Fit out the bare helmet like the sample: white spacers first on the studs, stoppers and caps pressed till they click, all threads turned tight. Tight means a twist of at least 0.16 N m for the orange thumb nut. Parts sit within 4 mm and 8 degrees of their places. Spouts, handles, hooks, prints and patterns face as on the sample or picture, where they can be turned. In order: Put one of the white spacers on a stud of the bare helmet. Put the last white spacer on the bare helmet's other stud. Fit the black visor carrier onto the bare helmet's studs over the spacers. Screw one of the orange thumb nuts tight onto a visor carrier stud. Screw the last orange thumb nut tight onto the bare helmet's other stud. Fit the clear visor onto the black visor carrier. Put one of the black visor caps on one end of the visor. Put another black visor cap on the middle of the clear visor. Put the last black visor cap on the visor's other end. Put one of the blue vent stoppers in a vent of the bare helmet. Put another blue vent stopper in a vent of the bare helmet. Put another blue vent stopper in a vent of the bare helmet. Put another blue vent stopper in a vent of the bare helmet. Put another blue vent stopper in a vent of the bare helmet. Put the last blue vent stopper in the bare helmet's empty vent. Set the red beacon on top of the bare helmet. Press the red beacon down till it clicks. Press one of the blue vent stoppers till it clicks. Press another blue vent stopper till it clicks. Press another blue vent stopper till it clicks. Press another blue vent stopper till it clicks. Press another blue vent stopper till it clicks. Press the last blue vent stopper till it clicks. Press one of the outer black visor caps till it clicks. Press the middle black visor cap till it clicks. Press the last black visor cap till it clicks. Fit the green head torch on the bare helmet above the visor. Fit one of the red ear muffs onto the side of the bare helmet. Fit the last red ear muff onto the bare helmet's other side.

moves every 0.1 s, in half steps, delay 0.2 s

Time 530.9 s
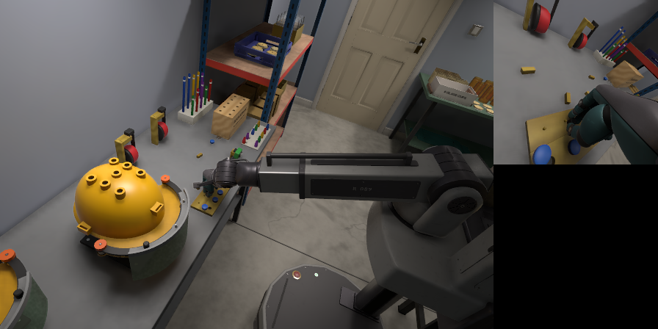C540 R499687423500600500468500595006t515538622i523559622m506559623r492530573l484531564e534629394

R498490501r500499496
R499480498500502500500r500499496l500500498
R500472488500504500500r500499496l500501498
R502462476500506500500
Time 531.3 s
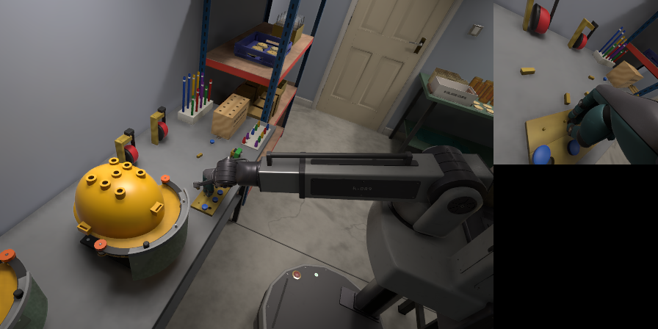C540 R499686423500600500469500595006t515538622i523559622m506558623r492529569l484530559e534627394

R501446458500508500500r500500497
R501434443500512500500
R502424436500514500500
R500420433498514501500t500511496i499495499r500501497
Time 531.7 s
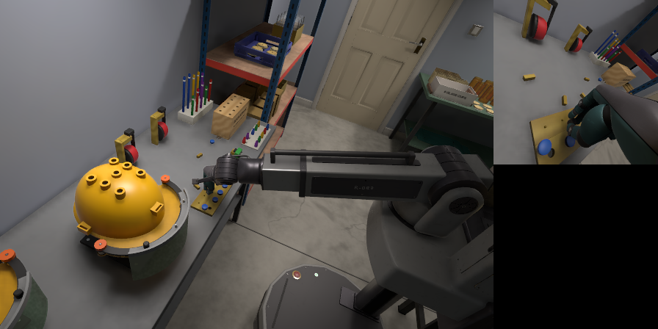C540 R499675416499600500474500597006t515538622i523559622m506558623r492528566l483531557e534618385

R494420431498514501500
R490422429499516498500
R488424425499516498500
R485428423498514501500
